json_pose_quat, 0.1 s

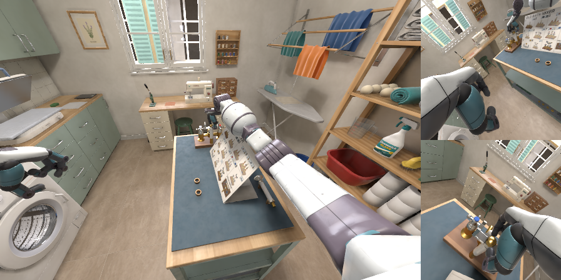R 982 -191 187, -1 -1 -100, 99 15 -1, 19, tips 24 30 133, 26 83 135, 9 55 91. L 483 420 344, -1 0 -100, -95 30 1, 17, tips 24 -32 133, 25 -85 135, 8 -54 93. Base. Camera 123 -18 707, 79 -15 -59, -18 -98 0
{"right": {"position": [0.982, -0.191, 0.187], "rotation": [0.002, 0.652, 0.758, -0.008], "gripper": 0.019, "thumb": [0.024, 0.030, 0.133], "index": [0.026, 0.083, 0.135], "middle": [0.009, 0.055, 0.091]}, "left": {"position": [0.483, 0.420, 0.344], "rotation": [0.002, 0.590, -0.808, -0.002], "gripper": 0.017, "thumb": [0.024, -0.032, 0.133], "index": [0.025, -0.085, 0.135], "middle": [0.008, -0.054, 0.093]}, "base": [0.000, 0.000, 0.000]}

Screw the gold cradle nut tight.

{"right": {"position": [0.984, -0.189, 0.188], "rotation": [-0.001, 0.522, 0.853, -0.003], "gripper": 0.007, "thumb": [0.024, 0.041, 0.133], "index": [0.026, 0.078, 0.135], "middle": [0.009, 0.055, 0.092]}, "left": {"position": [0.483, 0.421, 0.343], "thumb": [0.024, -0.033, 0.133], "middle": [0.009, -0.054, 0.092]}}
